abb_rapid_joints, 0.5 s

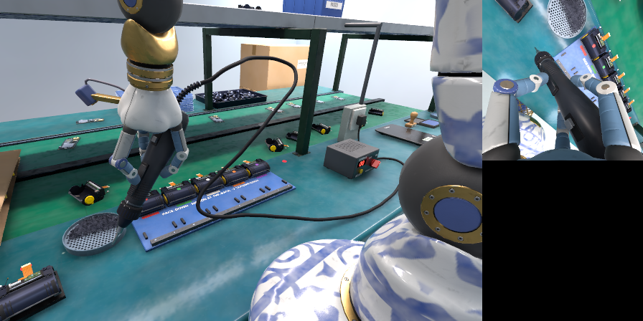R joints -1 9 24 121 -9 40 99, 439 154 187, 20 5 -98, 38 -93 3, 36, tips 0 -33 145, 19 11 146, -20 11 146. Torso joints 479. Base. Camera 41 283 399, 69 -57 -44, -63 -78 3
MoveAbsJ [-1.4,8.6,23.8,120.9,-9.0,39.8,98.6], vmax, fine, tool0;
g_MoveTo 36.4;
Set_thumb [0.0,-33.3,144.8];
Set_index [19.5,11.3,145.8];
Set_middle [-19.7,11.4,145.7];
Set_torso [478.8];
Set_base [0.0,0.0,0.0];

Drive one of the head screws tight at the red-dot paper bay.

MoveAbsJ [-15.2,12.4,24.2,115.1,-33.3,53.5,115.5], vmax, fine, tool0;
g_MoveTo 21.7;
Set_thumb [0.0,-13.2,137.8];
Set_index [-11.5,-5.7,123.8];
Set_middle [12.3,-2.6,123.7];
Set_base [0.1,0.0,0.0];
